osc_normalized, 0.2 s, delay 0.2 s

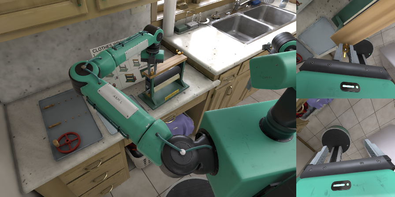R 363 -252 279, 0 0 -100, 0 -100 0, 110. L 602 208 243, -3 1 -100, -29 -96 0, 18. Base. Camera -145 378 856, 67 -13 -73, -20 -98 0

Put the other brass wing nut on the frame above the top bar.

[0.000, 0.000, 0.000, 0.000, 0.000, 0.000, -1.00, 0.004, -0.007, 0.007, 0.000, 0.000, 0.000, -0.06, 0.000, 0.000, 0.000]
